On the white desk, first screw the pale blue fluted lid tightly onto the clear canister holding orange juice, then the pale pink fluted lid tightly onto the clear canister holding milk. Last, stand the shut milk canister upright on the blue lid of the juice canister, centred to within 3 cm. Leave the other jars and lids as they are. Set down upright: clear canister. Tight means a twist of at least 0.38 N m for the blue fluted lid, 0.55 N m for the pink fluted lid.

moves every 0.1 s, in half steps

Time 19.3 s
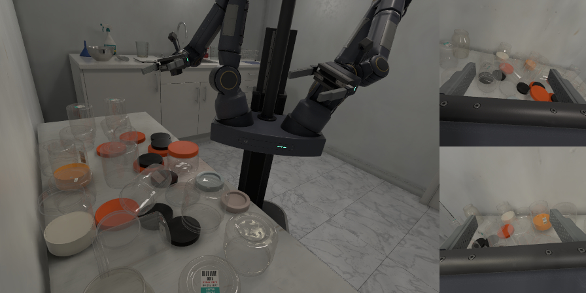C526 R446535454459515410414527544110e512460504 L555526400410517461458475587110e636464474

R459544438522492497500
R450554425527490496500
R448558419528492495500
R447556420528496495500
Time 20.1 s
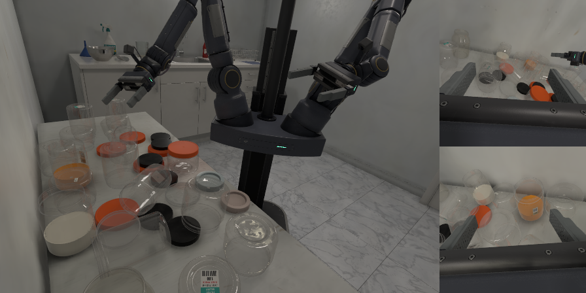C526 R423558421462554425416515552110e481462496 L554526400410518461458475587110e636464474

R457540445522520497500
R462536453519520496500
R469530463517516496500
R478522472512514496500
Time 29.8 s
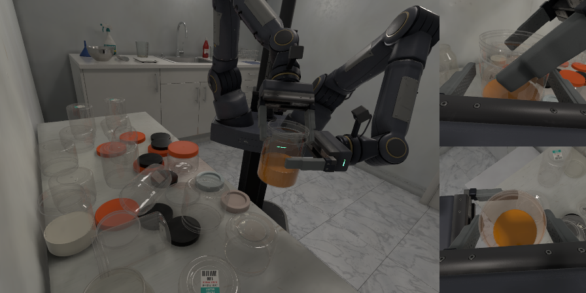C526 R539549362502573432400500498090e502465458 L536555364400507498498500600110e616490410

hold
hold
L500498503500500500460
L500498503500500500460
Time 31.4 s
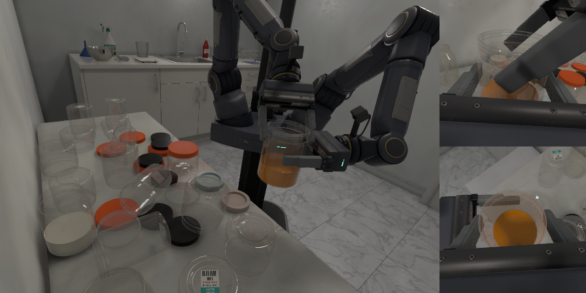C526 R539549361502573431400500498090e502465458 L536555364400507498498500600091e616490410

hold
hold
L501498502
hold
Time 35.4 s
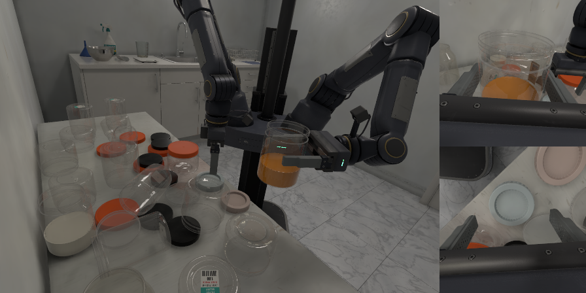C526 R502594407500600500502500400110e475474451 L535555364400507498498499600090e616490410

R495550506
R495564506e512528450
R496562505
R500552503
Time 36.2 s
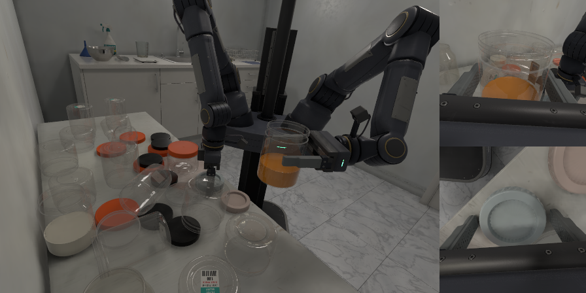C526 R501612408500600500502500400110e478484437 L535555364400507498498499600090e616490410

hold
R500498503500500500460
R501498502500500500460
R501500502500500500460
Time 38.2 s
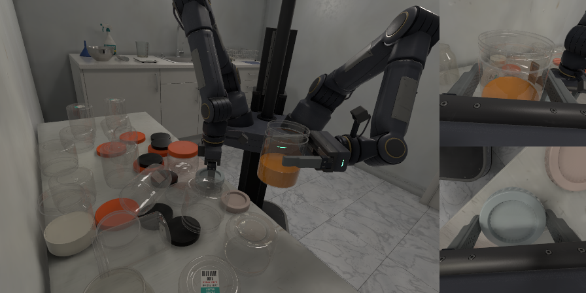C526 R501607408500600500502500400093e477482440 L535555364400507498498499600090e616490410

R500406503
R500386503e492450586
R501380502
R505378497500494500500
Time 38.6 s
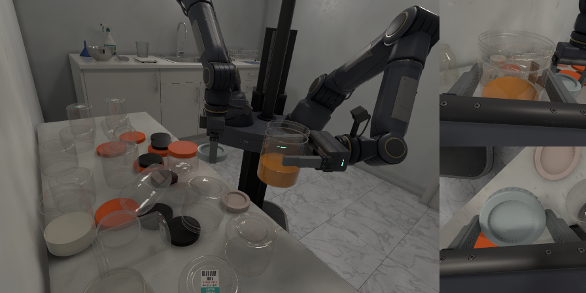C526 R501585408500600500502500400093e475471458 L535555364400507498498499600090e616490410

R510382490500486500500
R521382478500470500500
R532390465501454502500
R541396454501442502500
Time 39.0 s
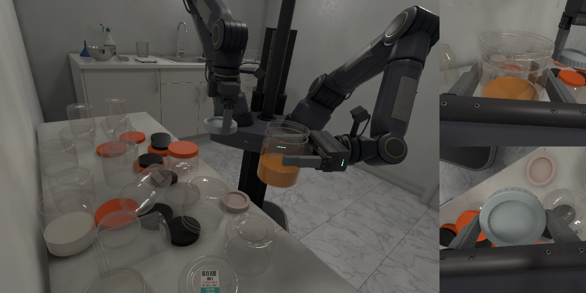C526 R505561403500600500523500403093e476467468 L535555364400507498498499600090e616490410

R548400447500434500500
R550404446500430500500
R550410446500430500500
R557430438500428500500
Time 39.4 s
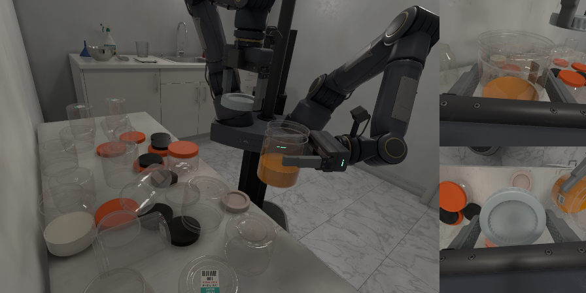C526 R517537390500600500572500431093e478469460 L535555364400507498498499600090e616490410

R560458432500430500500e533528418
R565484425500430500500e544536409
R570502422498432501500
R570510422498432501500
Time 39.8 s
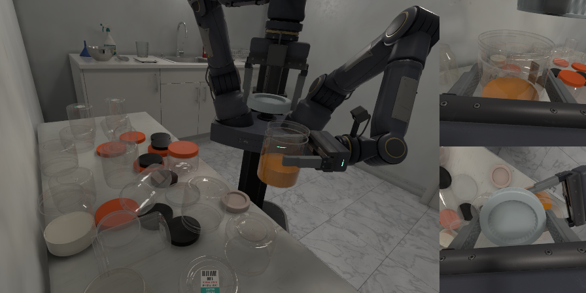C526 R531535374500600501597500476093e486477442 L536555364400507498498499600090e616490410

R563512429500438500500
R546516451499456498500
R523518477497478500500
R507510493
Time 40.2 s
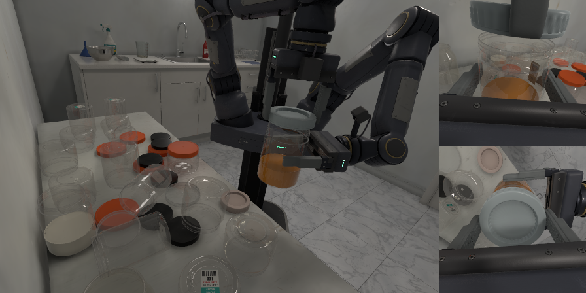C526 R539538364500600500600500504093e495485429 L536555364400507498498499600090e616490410

R502504499500498500500
R500500503
hold
R498498504499500498500
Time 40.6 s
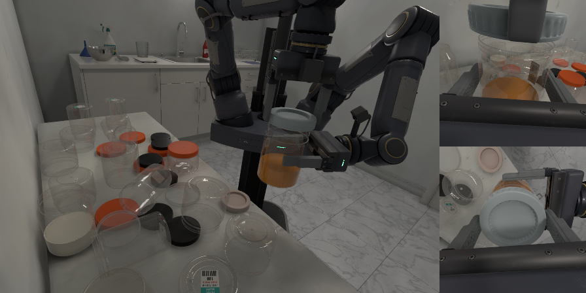C526 R539538364500600500600500504093e495486429 L536555364400507498498499600090e616490410

R496504505500500493500
R493508507501500487500
R492510506499500488500e467508498
R495508503499500491500e475512496
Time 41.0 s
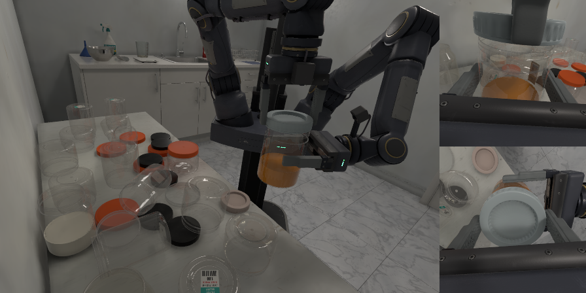C526 R538540365508600500600492504093e490486430 L536555364400507498498499600090e616490410

R504506502e491510494
R509502503
R509502503499500506500
R504502502500500510500
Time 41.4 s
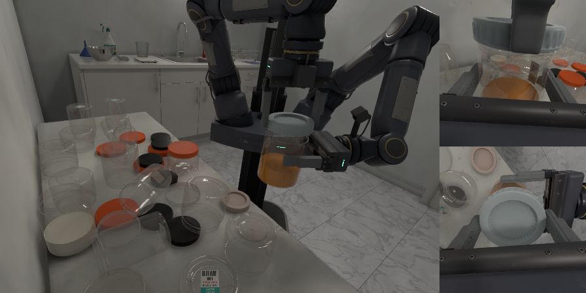C526 R539541365506600500600494504093e490487429 L536555364400507498498500600090e616490410

R502504503501500512500
R498506504500500510500
hold
R497500502500496500500
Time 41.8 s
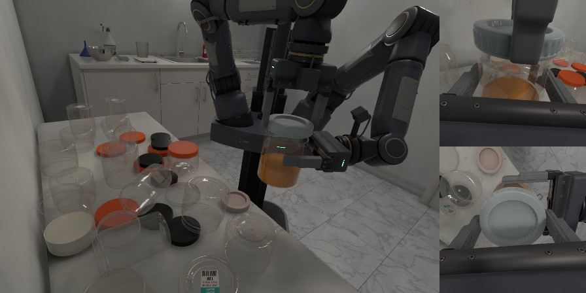C526 R539542365500600500600500505093e493487428 L536555364400507498498499600090e616490410

R497500502500476500500
R498500501500460500500
R500498503500470500500
hold
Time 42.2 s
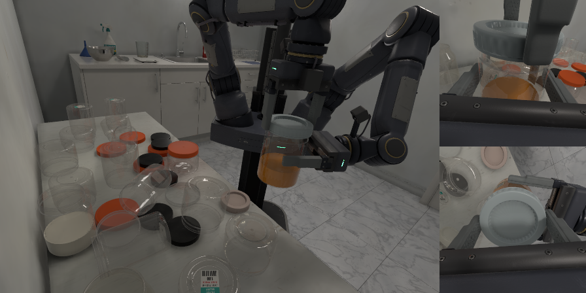C526 R539543365500600500597500525093e492488428 L536555364400507498498499600090e616490410

hold
hold
hold
hold
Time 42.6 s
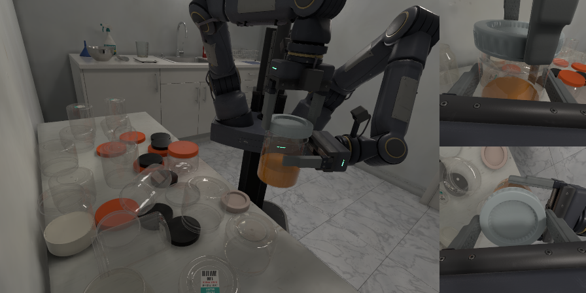C526 R539543365500600500597500525093e492488428 L536555364400507498498499600090e616490410

hold
hold
R498506504
R498510504
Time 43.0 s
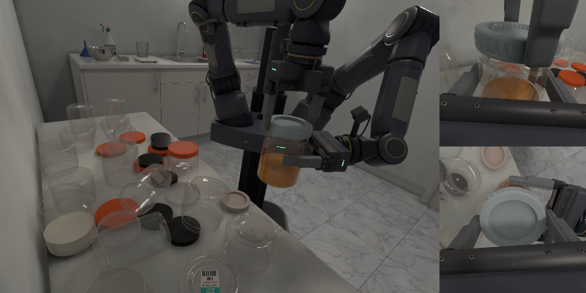C526 R539543365500600500597500524093e491488428 L536555364400507498498499600090e616490410

R500510503
R500504503502504499500
R500504503500528500500 L500496500498496501500
R500502503501556502500 L500496500498494501500
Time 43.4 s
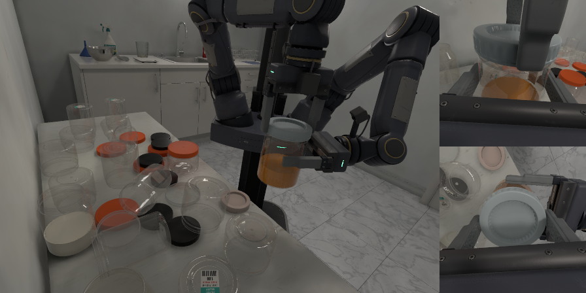C526 R539544365500600499599500511093e491488428 L536556364400507497497500600090e616490410

R499502506503582500500 L500494500500492500500e496494505
R498502504502602499500 L500496500500490500500e495492506
R498502504500610500500 L500496500498488501500
R499502506501612502500e520486508 L502496499500488500500
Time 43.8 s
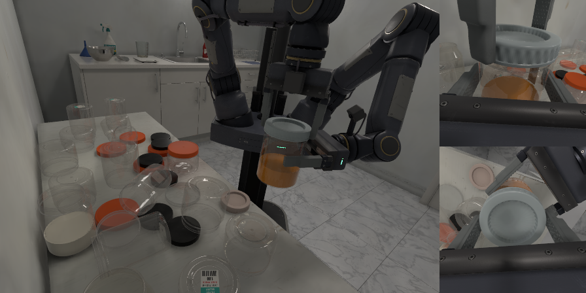C526 R539544365501600499581499441093e493485429 L535556364401507489489500599090e616488411

R498502504501610502500 L502496499500490500500
R498502504501610502500 L502496499500488500500
R498502504501610502500 L502496499500488500500
R499502506503612500500e507498500 L502496499500488500500
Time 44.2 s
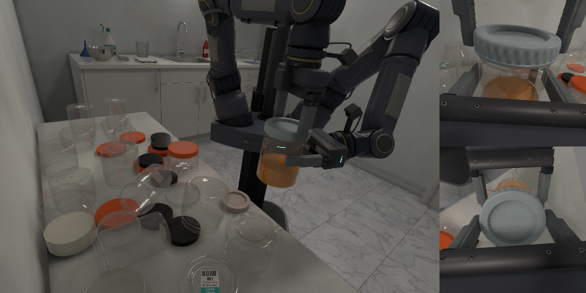C526 R539544365500600499512499401093e497483432 L535555364402507482482500598090e616487412

R497502507503610500500e500504497 L502496499500488500500
R497502507503610500500 L502496499500488500500
R497502507503610500500e502504496 L502496499498490501500
R499502506503610500500 L503496498498490501500
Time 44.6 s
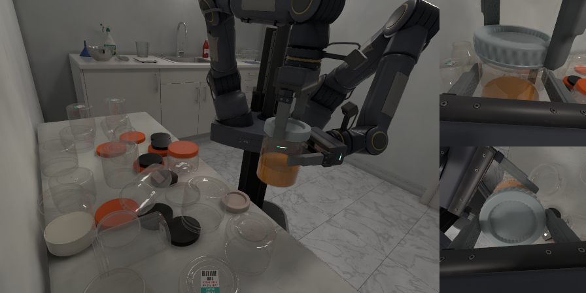C526 R539545365501600499436499423093e497482432 L535555364404507475475500597091e617485414

R499502506503608500500e500506493 L502496496500488500500
R499500506503612500500 L502496496500488500500
R499502508503612500500e499506496 L500496497500488500500
R500502507503610500500 L500496497501488502500
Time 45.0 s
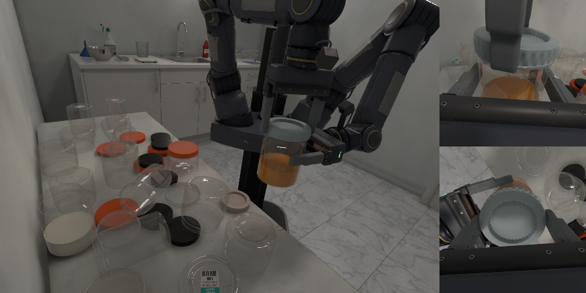C526 R539545365500600499400500495093e497482432 L536555364406508467467500594091e617484415

R500502507502608499500e501504494 L500496497501488502500
R500502507502610499500 L502496496500488500500
R500502507502610499500e499504496 L500496497500488500500
R500502507503610500500 L500496497501488502500
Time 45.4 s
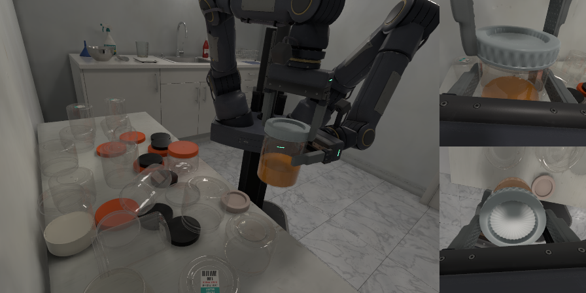C526 R539545365500600499428501569093e497482432 L536555363409507459459501591091e616483416

R502502506503610500500e500506493 L499496498501488502500
R502502506502612499500 L500496497500488500500
R500502507502612499500e499504496 L499496498500488500500
R499500506502608499500 L499496498500490500500
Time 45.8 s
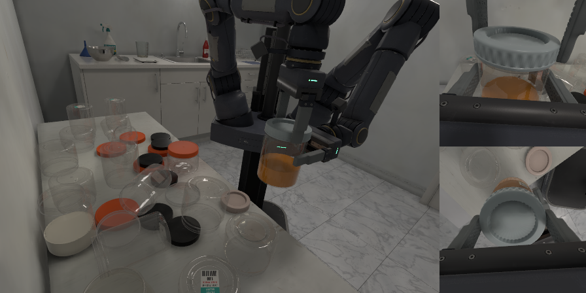C526 R539545365500600499501501600093e497482432 L536555363413507452452500588090e615482416

R501502504502598499500e506502498 L499496498500490500500
R501500504502588499500 L502496499500490500500
R502500506503570500500 L500496500498490501500
R501500504503554500500 L500496500498492501500
